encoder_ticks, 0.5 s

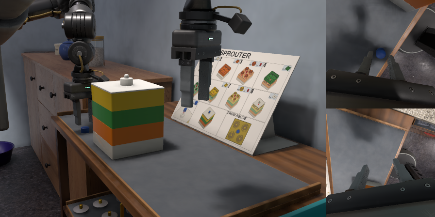R joints 140 45 -129 120 -74 29 38, 440 -344 214, 0 0 -100, -87 -50 0, 59. L joints 108 19 -112 136 -67 1 -51, 365 148 53, 0 0 -100, -97 -26 0, 36. Torso joints 643. Camera 99 -833 341, 47 85 -24, 88 -48 1
3644,2564,586,3418,1210,2376,2475,59,3275,2265,775,3599,1286,2055,1467,36,643

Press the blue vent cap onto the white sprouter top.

3644,2563,586,3417,1210,2376,2475,59,3256,2262,766,3596,1285,2032,1464,36,643
